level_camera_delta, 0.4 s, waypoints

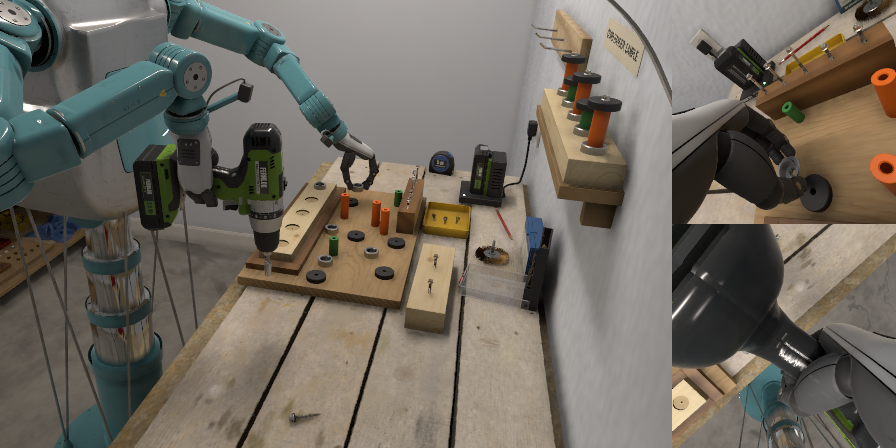R -190 391 922, 9 68 73, -9 74 -67, 0, tips 15 58 109, 21 44 88, 5 37 78. L 75 571 1401, 1 100 1, -96 1 -29, 25, tips 15 -27 124, 21 -66 125, 4 -68 125. Base. Camera 648, 1 44 90, 100 -3 0

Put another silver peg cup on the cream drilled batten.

R499496499497500498500t506531472i498488487m501498490 L417487460500500501485t501487497i499509498m500505499 B500500500
